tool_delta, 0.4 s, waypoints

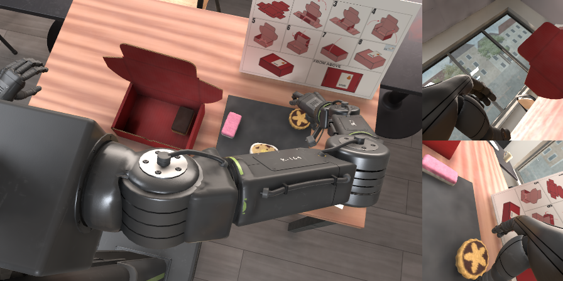R 257 943 373, 12 99 8, -54 0 84, 81, tips 12 -10 103, 20 88 105, 5 90 105, -8 33 55, -18 33 50. L -438 798 413, 39 70 59, -47 71 -53, 48, tips 13 -9 104, 17 -69 106, 3 -70 105, -10 -70 102, -23 -72 92. Base. Camera 1812, -1 95 30, 100 1 0

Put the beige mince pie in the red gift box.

R502500519500500500490t500509501i500495501m500494500r500500500l500500500 L500500500500500500499t500499500m500501500r500500500l500501500 B500500500
